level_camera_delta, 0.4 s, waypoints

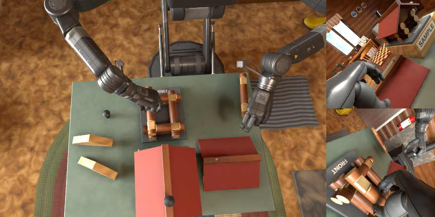R -45 969 366, 8 95 -30, 99 -6 9, 24, tips 15 26 124, 23 65 125, 7 65 125, -10 43 56, -22 41 51. L 299 917 300, -5 94 -34, 40 33 86, 42, tips 14 -18 124, 24 -75 125, 6 -75 126, -10 -40 66, -21 -39 60. Base. Camera 1850, 0 93 36, 100 0 0

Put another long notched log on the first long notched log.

R502507500500499505485t501519495i500491498m499490496r500499500l500500500 L501500500500500500499t500501500i500501500m500500500r500500499l500500500 B500501500
